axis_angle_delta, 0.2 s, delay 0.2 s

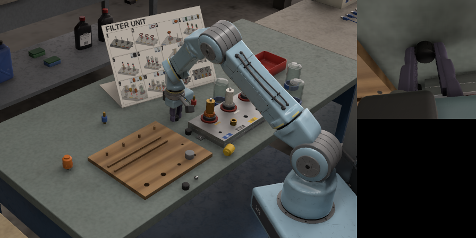R 310 -509 864, 0 -1 -100, -87 -50 0, 20. Base. Camera 802 1040 1918, -26 -80 -55, -96 29 4

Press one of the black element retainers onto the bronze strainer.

position: -0.3 0.2 2.9; gripper: 1.1
base: 0.0 0.0 0.0
